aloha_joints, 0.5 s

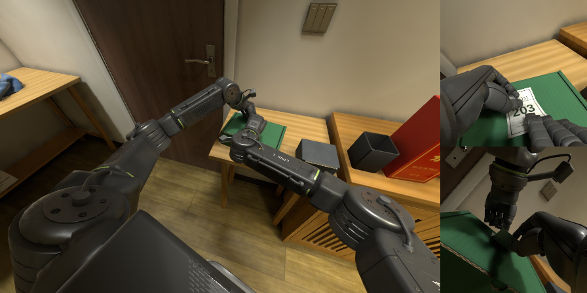R joints 71 -10 -91 73 -8 -76 91, 599 194 103, 65 8 -75, 75 9 66, 0, tips 14 40 102, 13 49 104, 5 38 52, -9 36 47, -18 35 43. L joints 57 41 -45 80 66 -65 50, 649 209 89, -3 -57 -82, -97 -19 17, 0, tips 13 -30 105, 14 -47 105, 5 -36 62, -8 -34 55, -18 -33 50. Torso joints 639. Base. Camera 121 45 508, 57 37 -73, 54 -84 0
[0.995, 0.717, -0.783, 1.396, 1.147, -1.135, 0.871, 0.00, 0.013, -0.030, 0.105, 0.014, -0.047, 0.105, 0.005, -0.036, 0.062, -0.008, -0.034, 0.055, -0.018, -0.033, 0.050, 1.233, -0.175, -1.589, 1.270, -0.134, -1.329, 1.589, 0.00, 0.014, 0.040, 0.102, 0.013, 0.049, 0.104, 0.005, 0.038, 0.052, -0.009, 0.036, 0.047, -0.018, 0.035, 0.043, 0.639, 0.000, 0.000, 0.000]

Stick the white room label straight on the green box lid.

[0.987, 0.713, -0.786, 1.388, 1.144, -1.126, 0.867, 0.00, 0.013, -0.030, 0.105, 0.013, -0.049, 0.106, 0.005, -0.036, 0.062, -0.008, -0.034, 0.055, -0.017, -0.033, 0.050, 1.232, -0.176, -1.588, 1.266, -0.135, -1.326, 1.589, 0.00, 0.014, 0.044, 0.100, 0.014, 0.044, 0.102, 0.005, 0.038, 0.052, -0.009, 0.036, 0.047, -0.018, 0.035, 0.043, 0.638, 0.000, 0.000, 0.000]
